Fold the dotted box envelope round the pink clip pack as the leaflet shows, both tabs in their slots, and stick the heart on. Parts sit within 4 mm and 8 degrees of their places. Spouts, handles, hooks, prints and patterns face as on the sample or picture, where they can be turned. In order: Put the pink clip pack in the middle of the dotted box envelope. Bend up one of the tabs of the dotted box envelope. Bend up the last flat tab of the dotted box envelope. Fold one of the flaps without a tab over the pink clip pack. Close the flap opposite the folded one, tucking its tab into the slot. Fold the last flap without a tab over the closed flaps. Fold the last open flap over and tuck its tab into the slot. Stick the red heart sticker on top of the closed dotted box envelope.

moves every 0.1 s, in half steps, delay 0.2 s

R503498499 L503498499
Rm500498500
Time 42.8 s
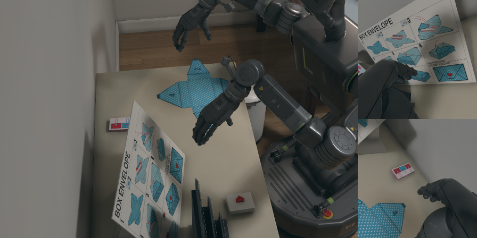C547 R499775598500600500411500455096t515488623i521606624m504606625r487607622l472604602e525764679 L511780500500600500589500545096t515512623i521394624m504394625r487393622l472396602e591763467

Ri498500500m500481499r500489501l500498501
Ri496500500m500456485r500458494l502476507
Ri495500500m502444462r502436467l506446496
Rm502458456r503448447l507438468
Ri498500500m502482468r502476456l504462454
Rm501496486l502488462
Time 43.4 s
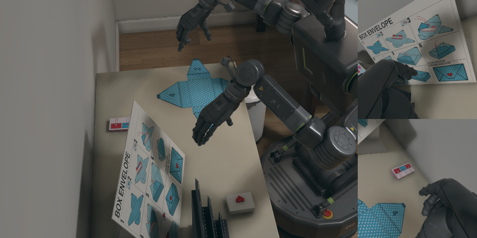C547 R499775598500600500411500455076t515488623i517605624m505553600r488551604l476564606e525764679 L511780500500600500589500545096t515512623i521394624m504394625r487393622l472396602e591763467

Rm500499494l500500484
Ri500499500m500500496r500501495l501500494
R505514509500504500500t500503501i500497501m500500497 L507508509499508502500
R508538523500510500500t500511503i500490503m500500497r500500496l501501498 L516526524499518502500
R511566537500518500500t500501500i499500500m500500499r500500499 L524544537501528503500
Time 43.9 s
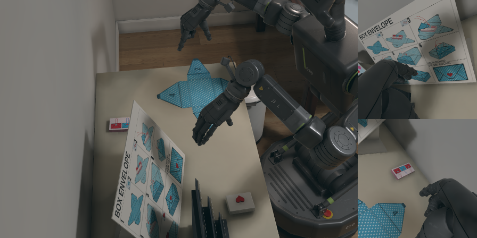C547 R499775598500600500411500455071t515488623i516604624m506544575r490540568l479539560e525764679 L511780501500600500589500545096t515512623i521394624m504394625r487393622l472396602e591763467

R513584544499524502500 L528552543501534503500
R513596548499526502500l500500501 L527554545501536503500
R514598551499526502500 L529554546499538502500
R514598551502526501500 L529556548499538502500
R514596551502526501500 L529556548501538503500
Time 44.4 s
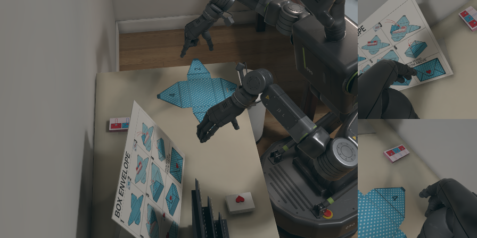C547 R501794608499600499404499471068t515490623i515602625m506544574r490540566l479539559e532771689 L517792510498600500598502521096t515512623i521394624m504394625r487393622l472396602e594771464

R511592543500522500500 L527556545501536503500e517536489
R509584532500516500500 L527556545500536504500e516534491
R508574518500510500500 L528554543500534504500
R503566508 L525550540501532503500
R502546501 L519534529500524500500
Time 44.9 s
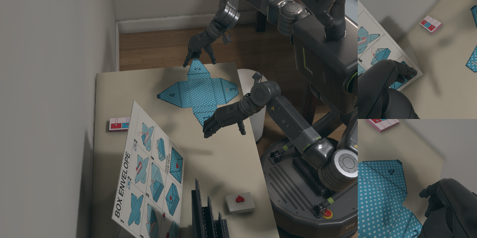C547 R504818619499600500401499489069t515489623i515603625m506544574r490540566l479539560e544776699 L523806522495600500599505489096t515512623i521394624m504394625r487393622l472396602e598781461

R503520499 L509516514500512500500
L505502504
hold
hold
hold
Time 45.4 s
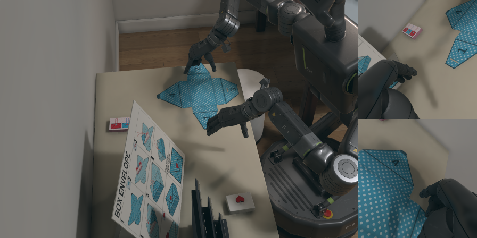C547 R504826619499600500400499490069t515489623i515603625m506544574r490540566l479539560e545777700 L526812527495600501597505475096t515512623i521394624m504394625r487393622l472396602e600786461

hold
L503496497
R503494499
hold
hold
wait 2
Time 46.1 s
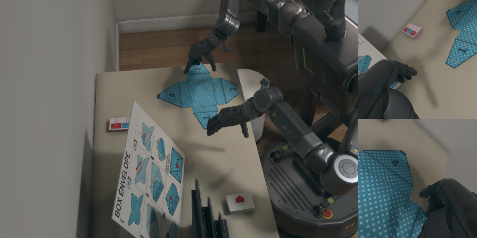C547 R504825619499600500400499490069t515489623i515603625m506544574r490540566l479539560e545777700 L526812527495600501597505475096t515512623i521394624m504394625r487393622l472396602e600786460

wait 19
R499514497
R497530497
R499534497
R501526498
R503512499
hold
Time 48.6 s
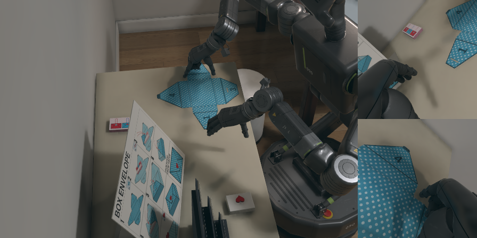C547 R503831619499600500400499490069t515489623i515603625m506544574r490540566l479539560e544778699 L526812527495600501597505475096t515512623i521394624m504394625r487393622l472396602e600786460

hold
hold
R501498487500498500500i501502499
R499498476500496500500
R492498465500494500500t500501500
R484498459502490501500
